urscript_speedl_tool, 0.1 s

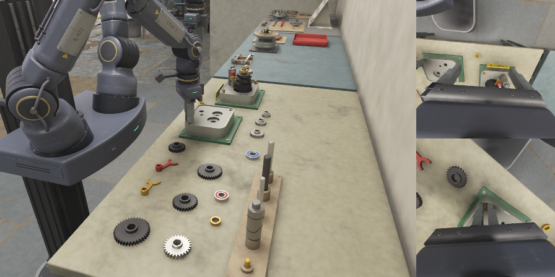R -58 445 930, 0 100 0, -39 0 92, 9. L -45 290 1226, 0 100 0, 29 0 96, 110. Base. Camera 1358, 0 49 87, 100 0 0

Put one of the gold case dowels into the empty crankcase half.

speedl(in_tool([-0.001, 0.000, 0.003, 0.00, 0.00, 0.00]), a=5) # right
rq_move(254) # right
speedl(in_tool([0.000, 0.000, 0.000, 0.00, 0.00, 0.00]), a=5) # left
rq_move(0) # left
set_base([0.000, 0.000, 0.00])
